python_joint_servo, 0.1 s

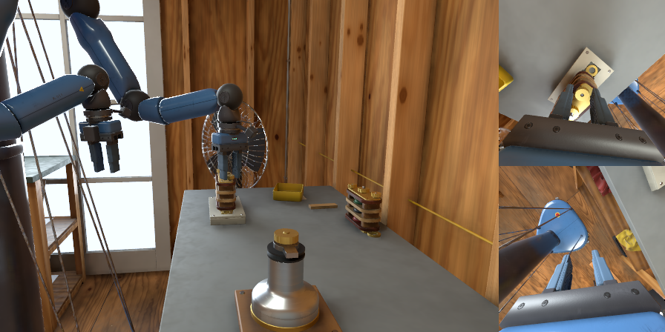R joints -47 -31 144 0 -109 163, 197 -89 1033, 6 6 -100, 90 -43 3, 38. L joints -29 26 76 0 -102 146, 526 -28 990, 0 0 -100, -89 -45 0, 34. Torso joints 832. Base. Camera 441 -1072 1227, 13 97 -20, 99 -14 0
right.servo_j([-0.828, -0.533, 2.511, -0.003, -1.894, 2.842])
right.gripper.move(0.038)
left.servo_j([-0.501, 0.451, 1.326, -0.001, -1.781, 2.543])
left.gripper.move(0.034)
torso.move(0.832)
base.move(0.000, 0.000, 0.000)

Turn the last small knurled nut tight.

left.servo_j([-0.500, 0.448, 1.330, 0.002, -1.778, 2.895])
left.gripper.move(0.020)
